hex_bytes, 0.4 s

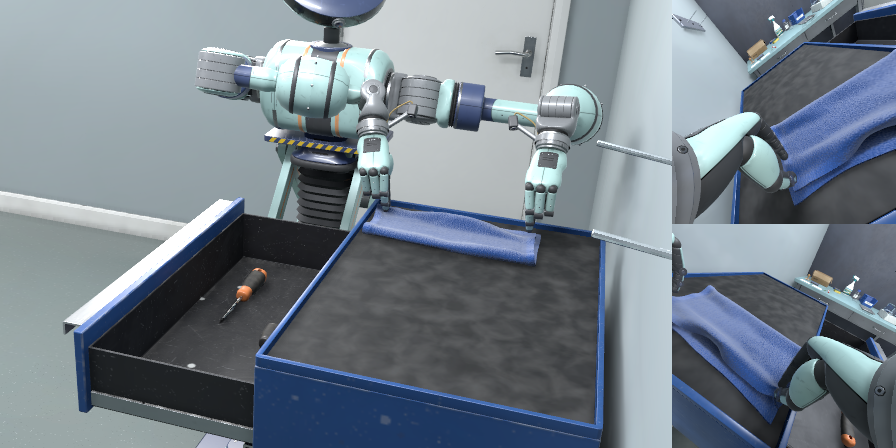R 132 594 1580, 20 98 -4, -16 -1 -99, 0, tips 16 39 123, 16 55 124, 7 45 63, -10 43 55. L 398 575 1473, 0 100 -1, 30 1 95, 11, tips 16 -28 125, 15 -64 126, 7 -44 74, -10 -40 66. Camera 779, 2 38 93, 100 -6 0

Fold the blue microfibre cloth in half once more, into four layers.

800800800800800800FFF8008008008008008008008008008008008007F97FF853800800800E8D7FA8068067FC7F98057F4801800800800815
